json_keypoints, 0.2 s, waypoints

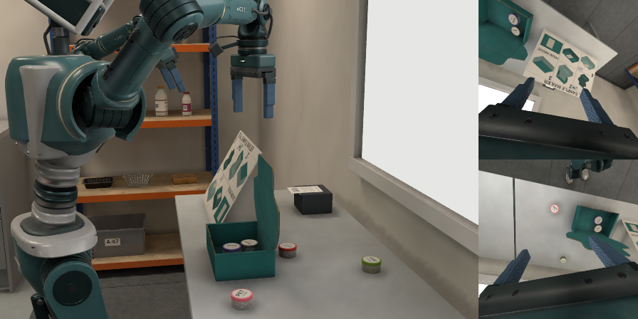R 348 -332 1255, 0 0 -100, 0 100 0, 110. L 418 193 1265, 41 -6 -91, 14 99 0, 85. Base. Camera -320 -1326 1414, 52 82 -22, 84 -54 -1
{"right": {"points": [348.2, -331.9, 1374.9, 348.0, -396.9, 1254.9, 348.0, -266.9, 1254.9]}, "left": {"points": [369.4, 200.6, 1374.1, 425.6, 245.2, 1264.7, 411.2, 141.5, 1265.1]}, "base": [0.0, 0.0, 0.000]}

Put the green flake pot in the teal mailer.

{"right": {"points": [347.9, -331.3, 1375.1, 347.9, -396.3, 1255.1, 347.9, -266.3, 1255.1]}, "left": {"points": [369.4, 201.1, 1374.1, 425.6, 245.8, 1264.5, 411.2, 142.0, 1265.0]}, "base": [1.4, -21.3, 0.064]}
